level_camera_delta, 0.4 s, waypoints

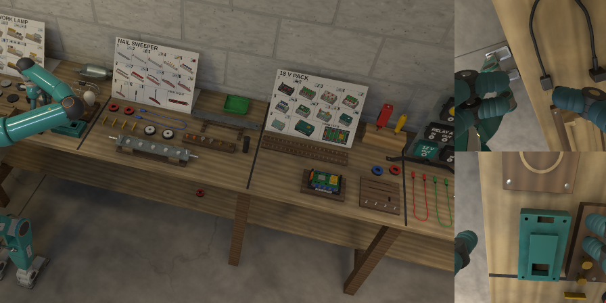R -748 1349 1359, 0 100 0, 12 0 99, 95, tips 0 -57 146, 12 56 147, -12 56 147. L -1270 1313 1439, 0 100 0, 56 0 83, 33, tips 0 26 129, 12 -24 131, -12 -24 131. Base. Camera 1485, 5 76 65, 100 -6 0

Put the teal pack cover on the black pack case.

R589572506500514500501t500500500i500500500m500500500 L500500500500500500501t500500500i500500500m500500500 B500500500
